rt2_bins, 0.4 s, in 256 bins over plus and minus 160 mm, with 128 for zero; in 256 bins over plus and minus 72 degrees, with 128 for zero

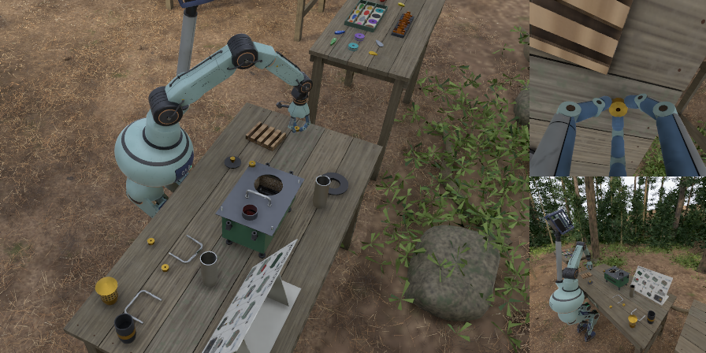R 383 401 50, 1 0 -100, 27 96 1, 22, tips 0 -19 146, 17 9 146, -16 9 146. Base. Camera 955 -1329 1575, -27 65 -71, 90 42 5

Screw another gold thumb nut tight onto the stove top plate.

0 154 66 168 128 128 162 244 128 130 127 126 127 126 131 127 126 128 128 128
